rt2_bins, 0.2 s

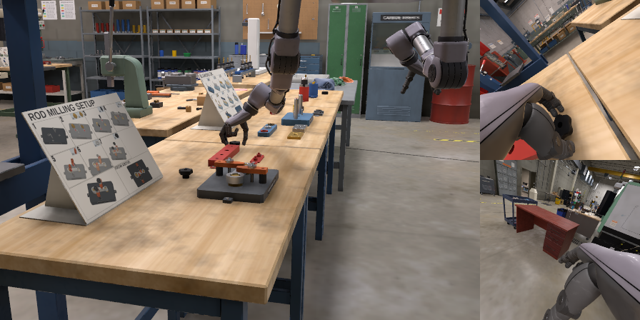R 419 -300 241, 34 -7 -94, -2 -100 7, 96, tips 15 -12 123, 26 105 124, 5 106 125, -16 106 122, -40 102 103. L 477 395 26, 0 0 -100, -6 -100 0, 53, tips 15 -13 124, 24 -80 125, 5 -81 125, -11 -40 67, -27 -38 60. Base. Camera -1404 391 440, 97 -1 -25, -1 -100 0

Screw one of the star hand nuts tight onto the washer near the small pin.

0 128 128 128 128 128 128 0 128 128 128 128 128 128 128 128 128 128 128 128 128 128 128 128 128 127 128 128 128 114 128 128 128 128 128 128 128 128 128 128 128 128 128 128 128 128 128 128
